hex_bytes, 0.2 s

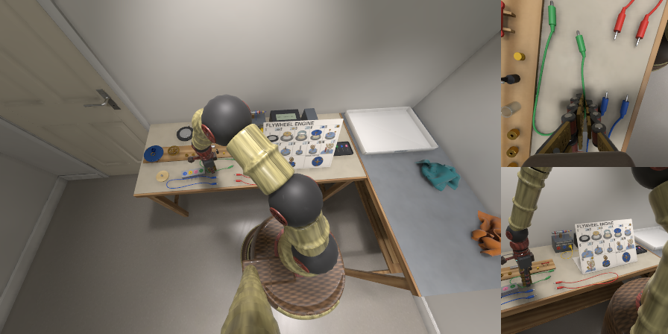R -221 898 435, -1 100 0, 30 0 -95, 3. Base. Camera 926, 0 89 45, 100 0 0

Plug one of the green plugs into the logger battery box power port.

7F080780880280C7FEE35800800800
